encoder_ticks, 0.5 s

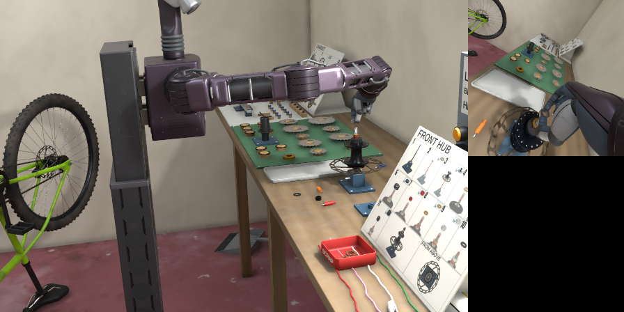R joints 97 31 -99 63 133 -71 -52, 561 -82 202, -18 4 -98, 18 98 1, 6, tips 15 25 90, 15 50 92, 6 37 55, -8 35 48, -18 34 44. Torso joints 662. Base. Camera -22 -1746 673, 12 94 -30, 99 -15 -6
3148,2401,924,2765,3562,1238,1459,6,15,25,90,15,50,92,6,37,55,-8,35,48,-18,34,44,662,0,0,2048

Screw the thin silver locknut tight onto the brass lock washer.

3146,2387,898,2733,3583,1238,1419,0,15,28,89,15,46,90,6,37,55,-8,35,48,-18,35,44,662,0,0,2048
